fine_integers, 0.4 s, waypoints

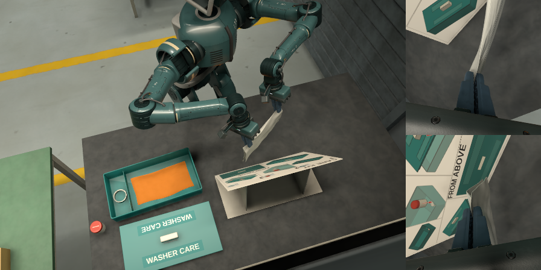R 461 -259 217, 36 2 -93, -93 -3 -36, 3. L 453 -58 217, 35 1 -94, -94 -2 -35, 2. Base. Camera 680 -709 1201, -34 33 -88, 74 67 -3
46061,-25866,21739,-20454,19836,-3558,255,45350,-5839,21710,-20469,19976,-3548,228,0,0,0

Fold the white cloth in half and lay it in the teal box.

46039,-26721,21950,-20569,19684,-3699,521,45029,-6534,21911,-20662,19760,-3740,0,-2,-3,1
